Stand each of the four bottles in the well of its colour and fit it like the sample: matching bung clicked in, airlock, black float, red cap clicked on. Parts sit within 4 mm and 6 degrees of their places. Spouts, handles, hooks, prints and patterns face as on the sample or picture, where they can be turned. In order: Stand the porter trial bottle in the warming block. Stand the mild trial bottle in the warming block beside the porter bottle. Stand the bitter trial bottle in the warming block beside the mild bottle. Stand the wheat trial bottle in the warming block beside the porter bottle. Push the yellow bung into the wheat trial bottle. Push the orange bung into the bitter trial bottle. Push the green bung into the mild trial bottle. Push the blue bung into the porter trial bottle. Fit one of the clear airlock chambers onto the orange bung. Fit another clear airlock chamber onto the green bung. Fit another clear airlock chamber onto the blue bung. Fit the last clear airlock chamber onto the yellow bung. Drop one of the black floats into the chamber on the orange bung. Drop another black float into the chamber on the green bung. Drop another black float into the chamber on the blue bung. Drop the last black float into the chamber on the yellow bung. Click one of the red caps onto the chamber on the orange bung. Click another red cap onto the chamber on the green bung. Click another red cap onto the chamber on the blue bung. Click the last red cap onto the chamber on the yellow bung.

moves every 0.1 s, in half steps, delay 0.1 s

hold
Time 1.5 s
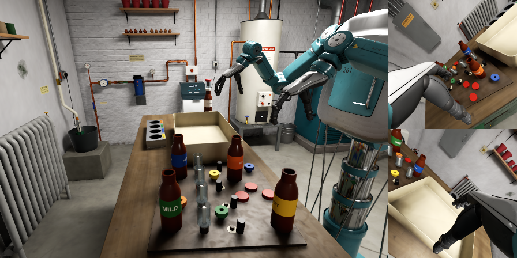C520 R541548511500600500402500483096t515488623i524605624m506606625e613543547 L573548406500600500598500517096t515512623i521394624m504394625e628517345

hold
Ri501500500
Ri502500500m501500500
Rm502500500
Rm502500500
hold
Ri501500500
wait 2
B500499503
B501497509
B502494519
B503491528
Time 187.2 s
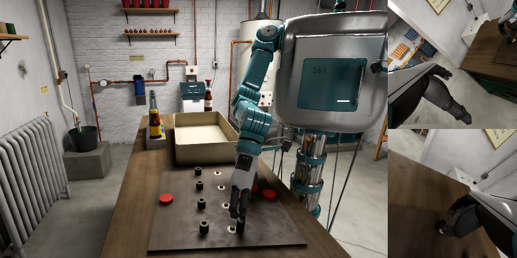C520 R530593361500600500450500413031t515524625i524569626m506569625e548545455 L628548370500600500536500593096t515512623i521394624m504394625e708517386

hold
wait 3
R500518500t500503500i500498500
R498536499t501507499i500496499m500498499
R498542499t500502500i500498500m500499500
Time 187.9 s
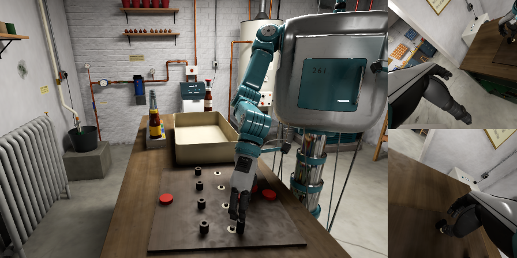C520 R530596361500600500450500413029t515525625i524568626m506569625e548545455 L628548371500600500536500593096t515512623i521394624m504394625e708517386

R498534499t500505499i500497499m500497500
R500520500t500499500i501500500m500499500
Rm500499500
R500502500i500501500
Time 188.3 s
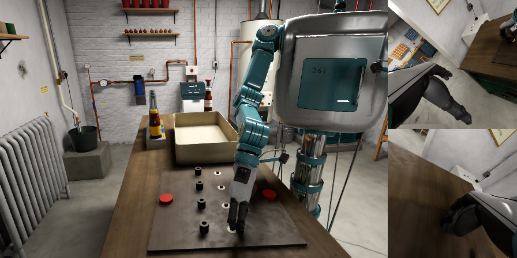C520 R529602361500600500450500413023t515529624i524566625m506567625e550545454 L628548370500600500536500593096t515512623i521394624m504394625e708517386

Rt500502500i500498500m500498500
Rt500504500i500496500m500496500
Rt500504500i500496500m500496500
Rt500504500i500496500m500496500
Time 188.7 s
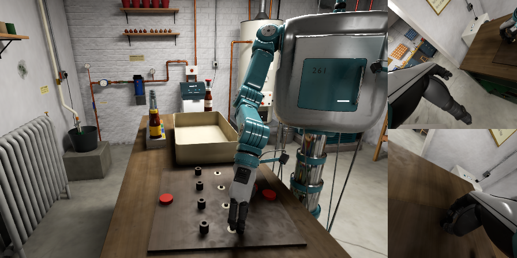C520 R529602361500600500450500413019t515530624i524564625m506564625e550545454 L628548370500600500536500593096t515512623i521394624m504394625e708517386

Rt500503500i500495500m500496500
Rt500499500i499500500m500496500
Ri499501500m500495500
Rt500504499i499498500m500500499
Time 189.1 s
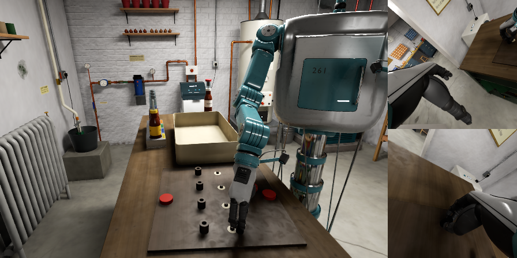C520 R529602361500600499450500413016t515530625i524562625m506560625e550545454 L628548370500600500536500593096t515512623i521394624m504394625e708517386

Rt501510498i500495499m500499499
Rt500508498i500496499m500500499
R500498500t500505499
R500484500t501506499m500498499
